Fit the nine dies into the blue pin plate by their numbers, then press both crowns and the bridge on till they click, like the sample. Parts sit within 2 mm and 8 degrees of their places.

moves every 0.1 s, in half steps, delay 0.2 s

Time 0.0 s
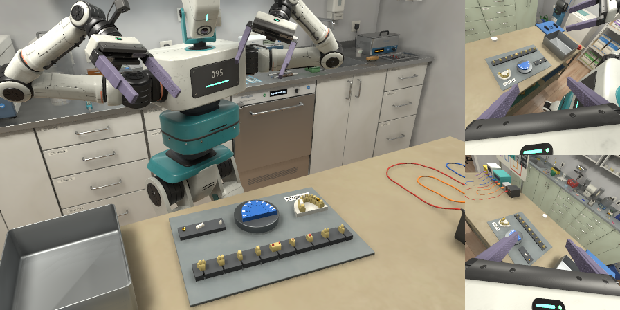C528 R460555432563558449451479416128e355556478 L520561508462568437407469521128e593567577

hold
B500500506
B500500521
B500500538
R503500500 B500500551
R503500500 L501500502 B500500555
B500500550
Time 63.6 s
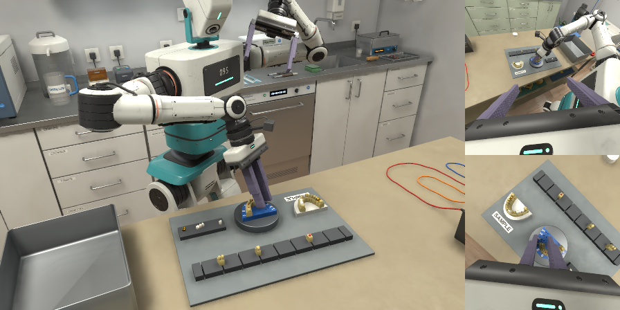C528 R520632436530593480445500417019e433556418 L528561521477568430405469501128e584567605

hold
R500488500e500490503
R500476500e494488502
R498466501e491490502
R497464497500498500509e490488504
R491470484501490502500
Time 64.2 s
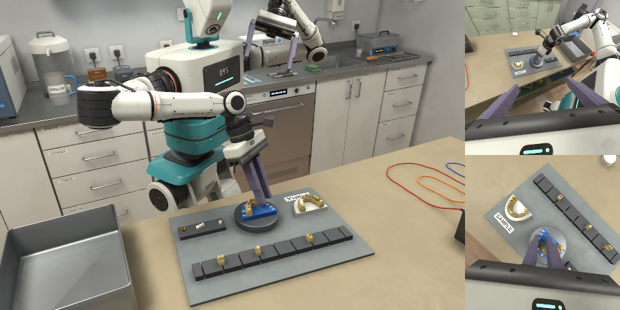C528 R520629436530593480445500417019e432554418 L528561521477568430405469501128e584567605

R482480468503482503500
R474488454501474504500
R468492445500468503500
R466496442500466503500
R466498442500466503500
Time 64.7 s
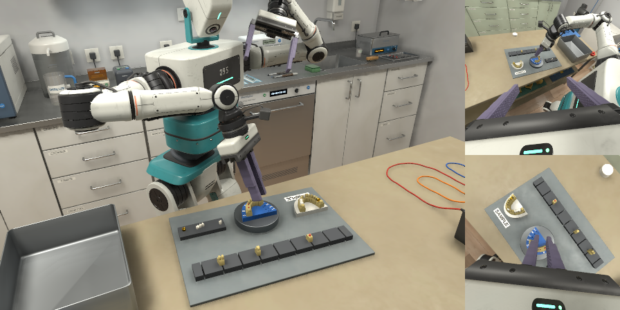C528 R515622428530594486459500409019e423556419 L528561521477568430405469501128e584567605

R466500442500466503500
R466502442501466502500
R466504442500466500500
R466504442500466500500
R466506442499466498500
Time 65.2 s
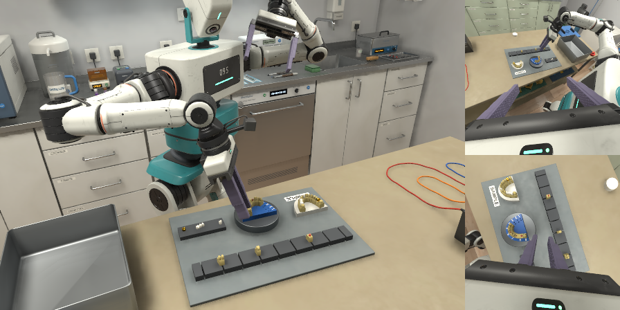C528 R505622412532595498491501400028e410563422 L528561521477568430405469501128e584567605

R469510442499466498500
R470514447499470498500
R474516454499474498500
R478520466499480498500
R488522476499486498500
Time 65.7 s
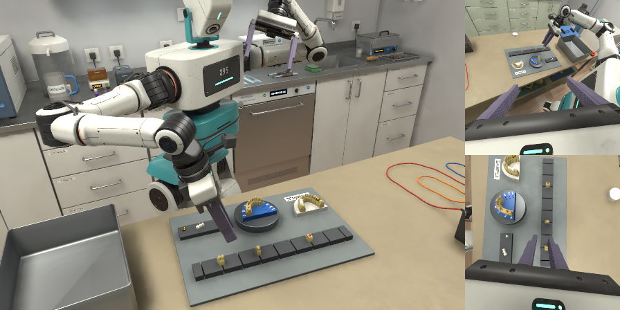C528 R496625397533594508521501402028e406566424 L528561521477568430405469501128e584567605

R492522488499492498500
R497520497
R500512500
hold
hold
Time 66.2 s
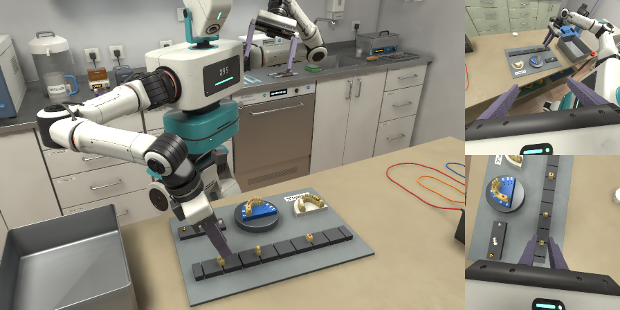C528 R494630393533594511531500405028e406567424 L528561521477568430405469501128e584567605

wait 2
R500516500
R500532500500500500493
R500534500
R500526500
R500516500500500500504
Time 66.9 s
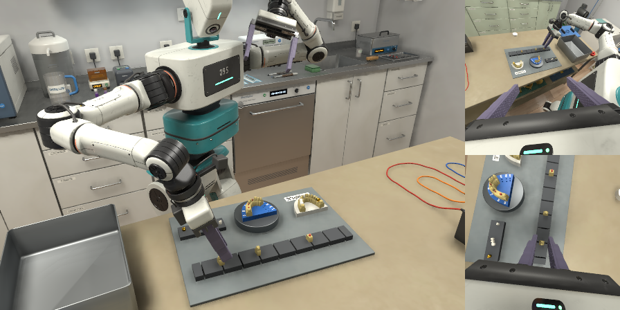C528 R494634393533594510530500405028e407568424 L528561521477568430405469501128e584567605

hold
R500502500
R500500500500502500492
hold
R500500500500500500500
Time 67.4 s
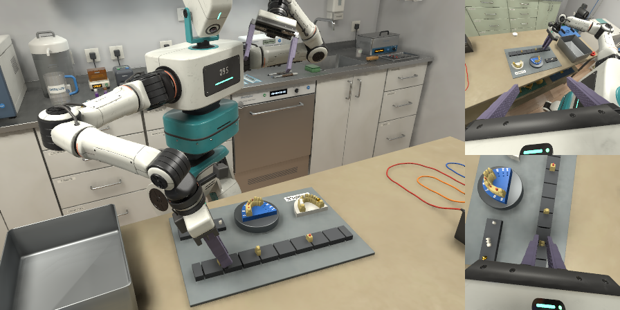C528 R494638393533594511531500405022e407568423 L528561521477568430405469501128e584567605

hold
R500500500500500500494
hold
R500500500500500500494
hold
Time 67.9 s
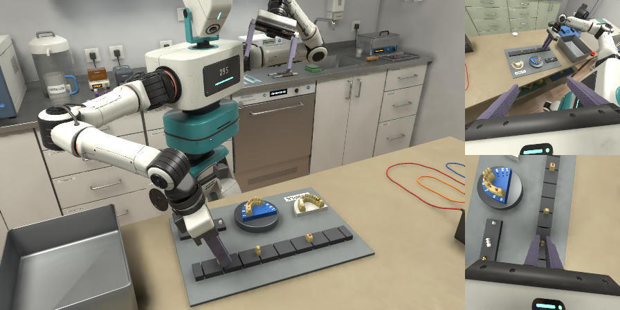C528 R494638393533594510530500405015e407568423 L528561521477568430405469501128e584567605

hold
R500488500
R500476500
R500464500
R503458503
R510456515500510503500
R518456527501522504500
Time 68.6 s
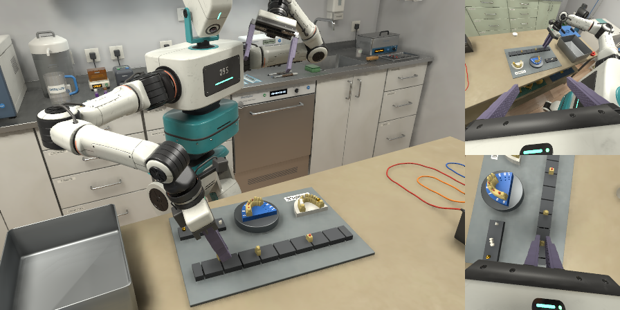C528 R494633393533594510530500405014e406568424 L528561521477568430405469501128e584567605

R524466537501530504500e504486502
R530476543501534504500
R531484545501536504500
R529488546501536504500
R529490546500538503500
